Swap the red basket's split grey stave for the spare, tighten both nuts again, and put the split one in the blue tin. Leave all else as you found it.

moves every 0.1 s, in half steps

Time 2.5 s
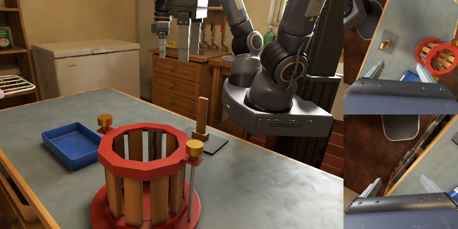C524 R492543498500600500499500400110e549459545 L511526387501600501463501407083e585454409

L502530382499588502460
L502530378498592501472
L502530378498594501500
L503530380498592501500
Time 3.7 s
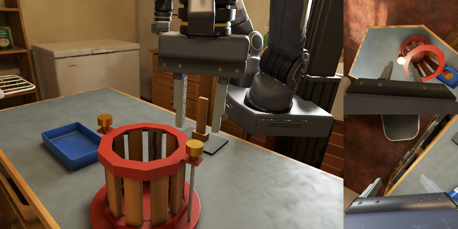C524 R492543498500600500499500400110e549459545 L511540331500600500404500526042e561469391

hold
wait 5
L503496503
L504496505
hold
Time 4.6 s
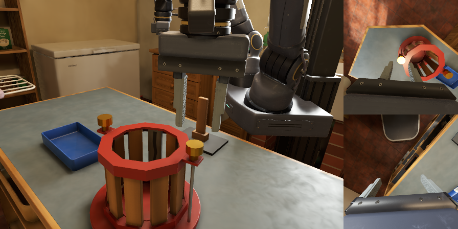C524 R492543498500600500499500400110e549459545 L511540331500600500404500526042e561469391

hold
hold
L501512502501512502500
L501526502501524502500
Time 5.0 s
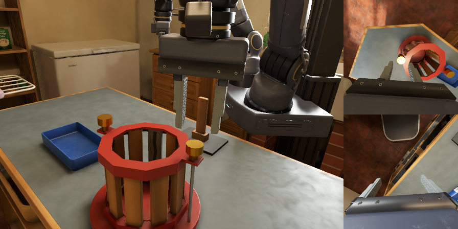C524 R492543498500600500499500400110e549459545 L511542331500600500405500532042e561469391

L501538502500534500500
L501542502500536500500
L501538502498532501500
L502528501498524501500e506508486
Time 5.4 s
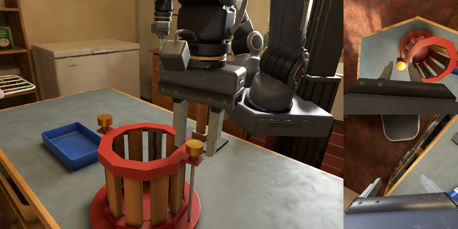C524 R492543498500600500499500400110e549459545 L511550331500600500415500553042e560470389

L501512502500514500500
hold
hold
hold
L502496501499498502474
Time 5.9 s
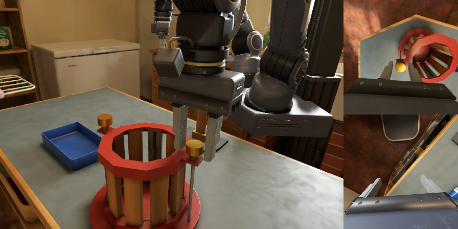C524 R492543498500600500499500400110e549459545 L511552331500600500418500557042e561471388

hold
L503498503500500500500
hold
L501498502
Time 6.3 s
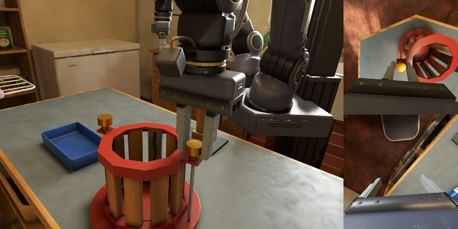C524 R492543498500600500499500400110e549459545 L511552331500600500417500556027e562471388

hold
hold
hold
L501498502500476500500
L501498502500430500500
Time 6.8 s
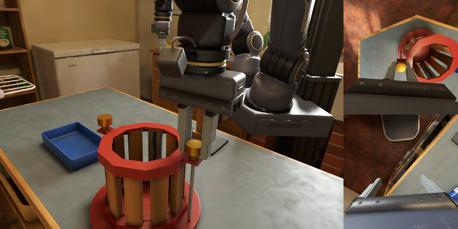C524 R492543498500600500499500400110e549459545 L511552331500600500414500551026e561471388

L501498502500396500500
L502498501500386500500
L502498501500388500500
L502498501501386502500
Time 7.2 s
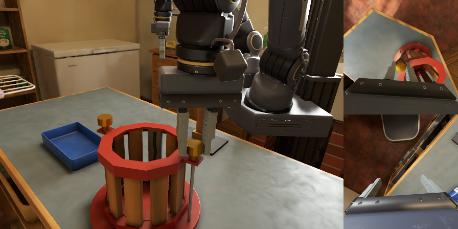C524 R492543498500600500499500400110e549459545 L511552331500600500403500476026e559470390

L504498501501384502500
L505498503501384502500
L505498503500388500500
L505498503502386499500
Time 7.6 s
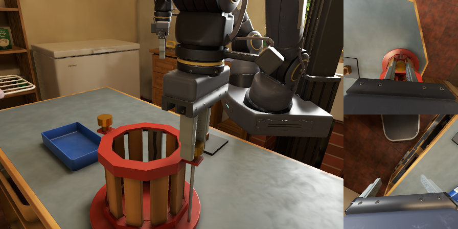C524 R492543498500600500499500400110e550459545 L510552331500600500453500412026e556470392

L507498504502386499500
L507498504502388499500
L507498504502386499500
L508498506502386499500
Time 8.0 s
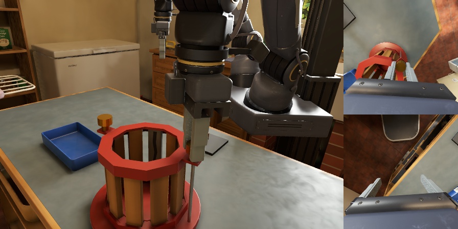C524 R492543498500600500499500400110e550459545 L510552331500600499533500406026e553470394

L506498506502384501500
L506498506502386501500
L506498506502388501500
L504498507502384501500e475506514
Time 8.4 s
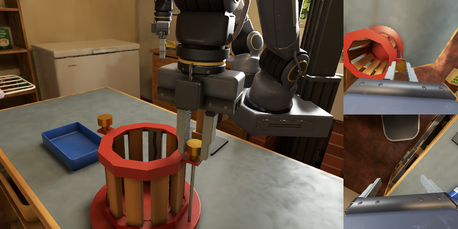C524 R492543498500600500499500400110e550459545 L511551330500600499593500463026e550470396

L504498507502388501500
L502498508502388501500
L502498508502386501500
L502498508502386501500
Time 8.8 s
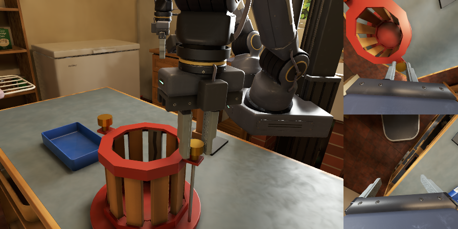C524 R492543498500600500499500400110e550459545 L511551330500600499590500543026e545472399

L502498508502386501500
L500498506502388501500
L500498506501386502500
L500498506501386502500
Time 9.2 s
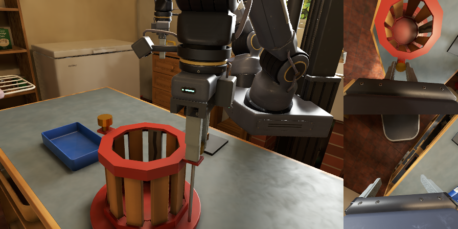C524 R492543498500600500499500400110e550459545 L511551331500600500528500596026e541473401

L499498504501410502500
L499498504501458502500
hold
hold
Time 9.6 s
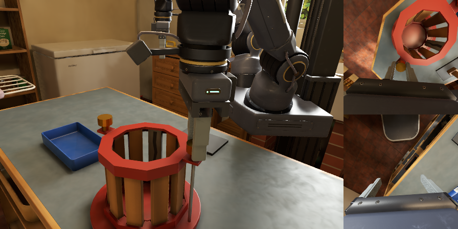C524 R492543498500600500499500400110e549459545 L511551331500600500488500599026e539474403

L499498502501506502512
L499498502501520502500e498502499
L499498502501560502500
L499498504501600502500
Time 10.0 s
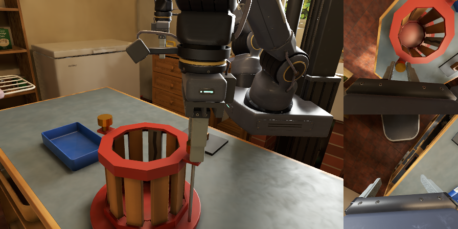C524 R492543498500600500499500400110e549459545 L511551331500600500508500600038e539474402

L502498501500616500500
L502498501500620500500
L502498501500624500500
L503498503499620502500
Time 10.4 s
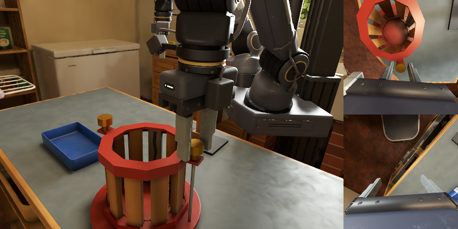C524 R492543498500600500499500400110e549459545 L511552331500600500582500557038e545472399

L503498503499620502500
L501496502500622500500
L501496502499620498500
L501498502500622500500
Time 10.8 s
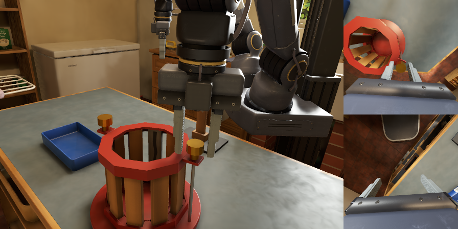C524 R492543498500600500499500400110e549459545 L511551331500600500596500473038e550471396

L503498503500624500500
L502498501498620501500
L502498501498622501500e510500493
L503498503500622500500
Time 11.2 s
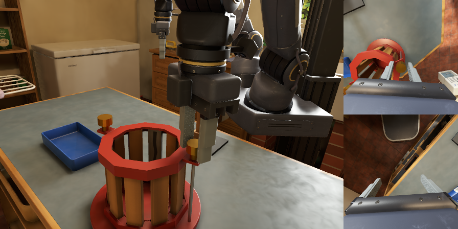C524 R492543498500600500499500400110e549459545 L511552331500600500539500408038e553470394

L501498504500622500500
L502496501498622501500
L502496501498622501500
L502498501500620500500
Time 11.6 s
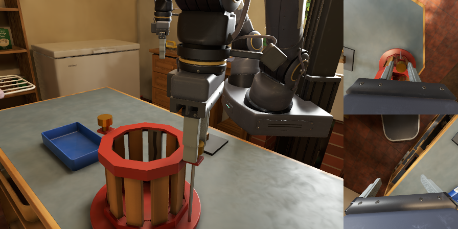C524 R492543498500600500499500400110e549459545 L511551331500600500452500412038e557470392

L501498502500622500500
L501498502500620500500
L503498503498624501500
L502498501498622501500
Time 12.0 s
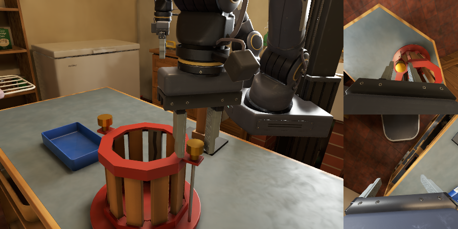C524 R492543498500600500499500400110e549459545 L511552331500600500401500484038e560471389

L502496501500620500500
L501496502500612500500
L501498502500570500500
hold
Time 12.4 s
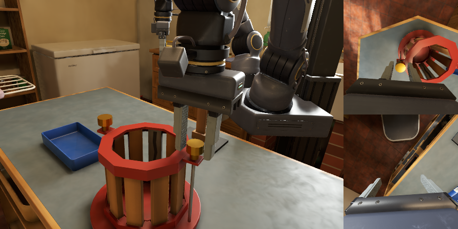C524 R492543498500600500499500400110e549459545 L511551331500600500416500555038e562471387

L502498501499504502500
hold
L503498503500500500500
hold
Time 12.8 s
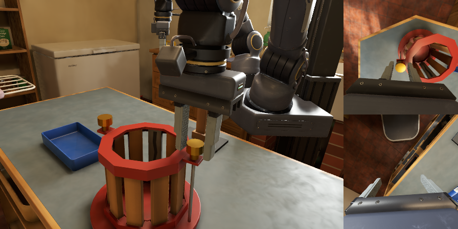C524 R492543498500600500499500400110e549459545 L511551331500600500417500556038e562471387

hold
L502496501500494500478
L502496501500480500500
L502498501500442500500
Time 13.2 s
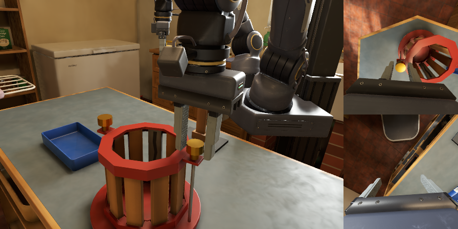C524 R492543498500600500499500400110e549459545 L511551331500600500414500551038e562471387

L501498502500402500500
L501498504500382500500
L501498504500380500500
L501498504500380500500
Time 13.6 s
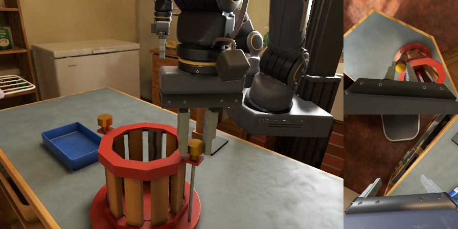C524 R492543498500600500499500400110e549459545 L511551331500600500403500474026e560471389

L503498503500380500500
L503498503500378500500
L503498503500378500500e479498515
L503498503500378500500
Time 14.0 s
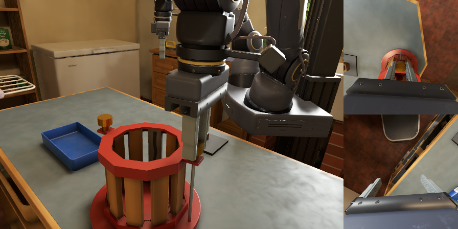C524 R492543498500600500499500400110e549459545 L511551331500600500460500408026e556470392

L503498503500380500500
L503498503500378500500
L503498503501380502500
L504498505501380502500
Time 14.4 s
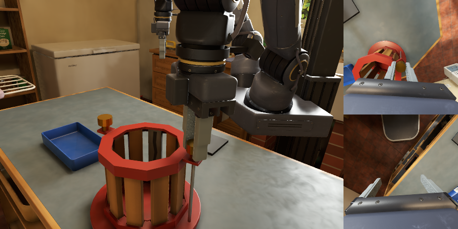C524 R492543498500600500499500400110e549459545 L511551331500600500546500411026e553470394

L504498505500378500500
L504498505502380499500
L504498505502380499500
L504498505502376501500
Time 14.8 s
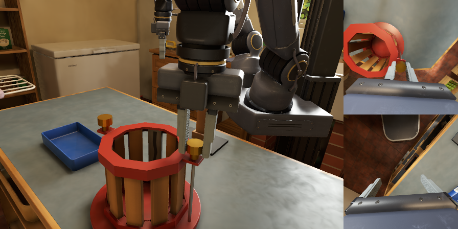C524 R492543498500600500499500400110e549459545 L511551331500600499598500480026e549470397

L504498505502378501500e473510515
L502498506502380501500
L502498506502378499500
L502498506502380499500
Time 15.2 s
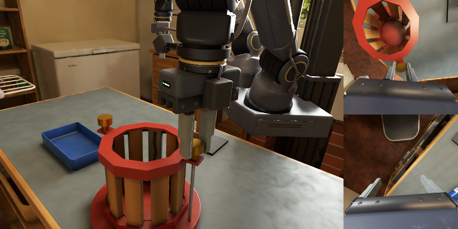C524 R492543498500600500499500400110e550459545 L511551331500600500576500565026e544472400

L502498506500380500500
L501498504500378500500
L501498504500388500500
L501498504500430500500
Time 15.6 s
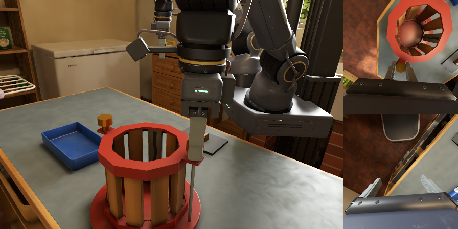C524 R492543498500600500499500400110e550459545 L511551331500600500499500600026e539474402

L501498504501474502500
hold
hold
L501498504500508500512
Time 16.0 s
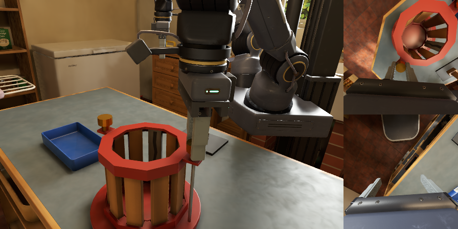C524 R492543498500600500499500400110e550459545 L511551331500600500488500599026e539474403

L501498504500520500500
L501498504500558500500
L501498504500600500500
L504498501500620500500
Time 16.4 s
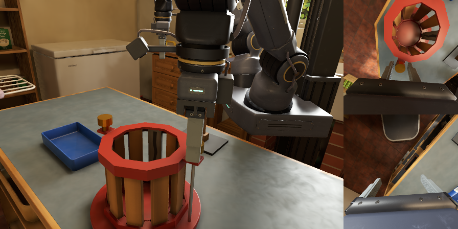C524 R492543498500600500499500400110e550459545 L511551331500600500529500596038e541473401

L504498501500620500500e517492488
L502498501500624500500
L501498504500622500500
L502496501498620501500
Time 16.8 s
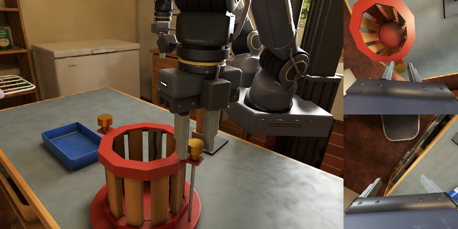C524 R492543498500600500499500400110e549459545 L511551331500600500592500539038e546471399

L502496501498624501500
L502498501500620500500
L501498502500620500500
L501498502500624500500
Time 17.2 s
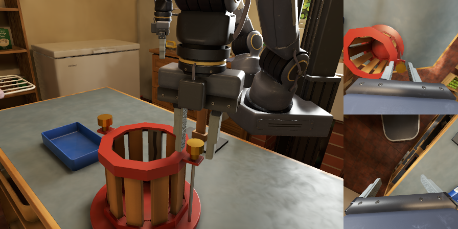C524 R492543498500600500499500400110e549459545 L511551331500600500587500451038e551470396

L503498503500620500500
L503498503500622500500
L502498501500622500500
L502496501498624501500
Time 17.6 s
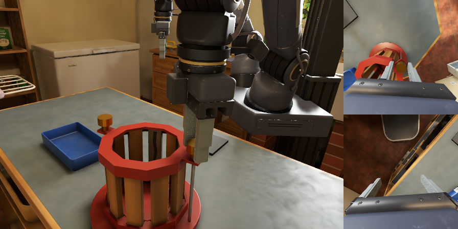C524 R492543498500600500499500400110e549459545 L511551331500600500517500401038e554470393

L501496502498622501500
L501496504500622500500
L501498502500622500500
L502498501498622501500
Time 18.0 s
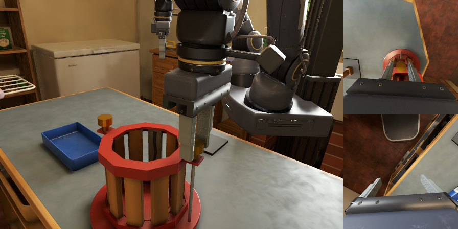C524 R492543498500600500499500400110e549459545 L511551331500600500433500426038e558470390

L502498501498620501500
L503498503500622500500
L501498502500624500500
L502498501500622500500e506504494
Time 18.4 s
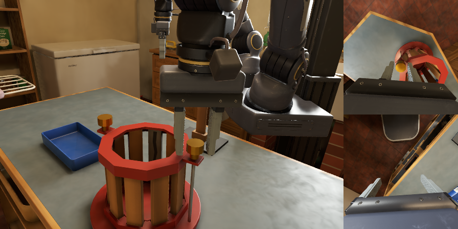C524 R492543498500600500499500400110e549459545 L511551331500600500400500505038e561471388

L502498501498614501500
L502496501498572501500
hold
hold
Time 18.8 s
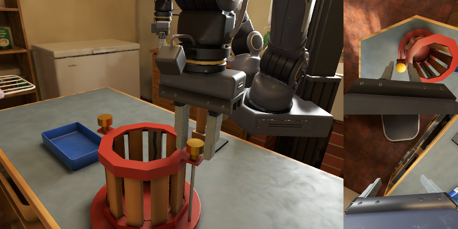C524 R492543498500600500499500400110e549459545 L511551331500600500417500556038e562471388

L501498504
L501498504500498500478
L501498502500494500500
L502498501500482500500
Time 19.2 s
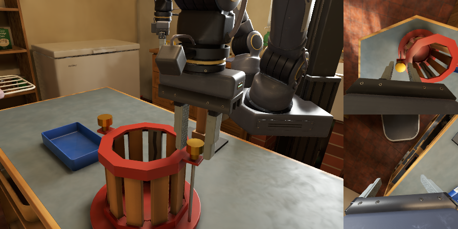C524 R492543498500600500499500400110e549459545 L511551331500600500416500555038e562471388

L502498501500442500500
L502498501501402502500
L501498502501382502500
L501498502500380500500
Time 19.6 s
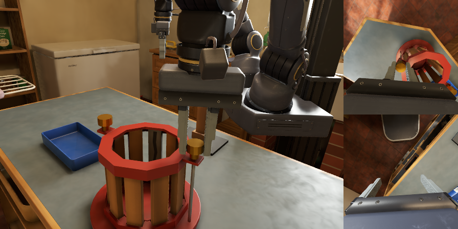C524 R492543498500600500499500400110e549459545 L511551331500600500400500497026e560470389

L501498504500378500500
L503498503501380502500
L503498503501378502500
L503498503500378500500
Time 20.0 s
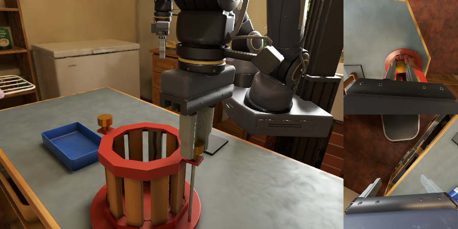C524 R492543498500600500499500400110e549459545 L511551331500600500440500420026e557470391

L503498503500380500500
L503498503501376502500
L503498503501378502500
L504498505502378499500
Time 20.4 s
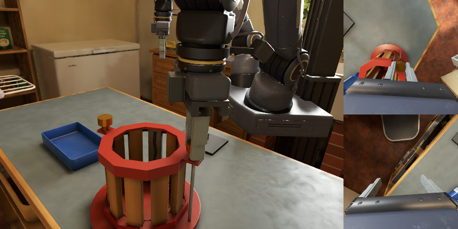C524 R492543498500600500499500400110e549459545 L511551331500600500526500403026e554470393

L504498505502380499500e475504514
L504498505502380501500
L504498505502378501500
L504498505502380501500
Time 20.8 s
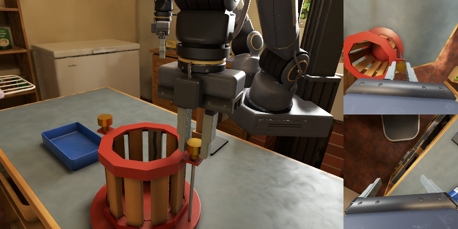C524 R492543498500600500499500400110e550459545 L511551331500600500591500459026e550470396

L504498505502378501500
L504498505502378501500
L502498506502380501500
L502498506501376502500
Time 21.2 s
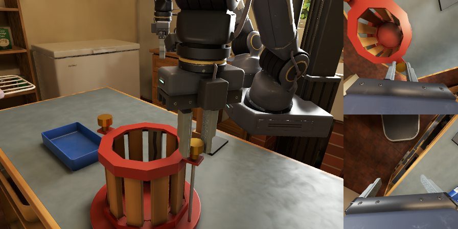C524 R492543498500600500499500400110e550459545 L511551331500600500589500546026e546471399

L502498506501380502500
L502498506501378502500e469512516
L501498504500378500500
L501498504500384500500
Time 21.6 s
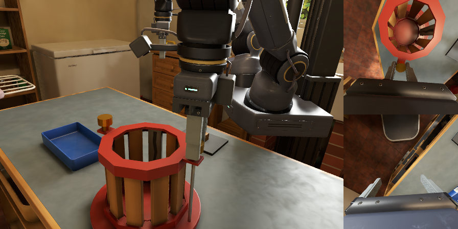C524 R492543498500600500499500400110e550459545 L511551331500600500520500598026e540474402

L501498504500428500500
hold
L501498504500496500500
hold
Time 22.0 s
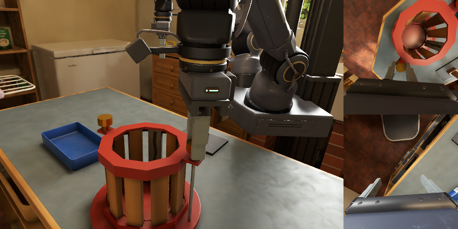C524 R492543498500600500499500400110e550459545 L511551331500600500488500599026e538474403

hold
L501498504500506500512
L501498504501520502500
L501498504500560500500
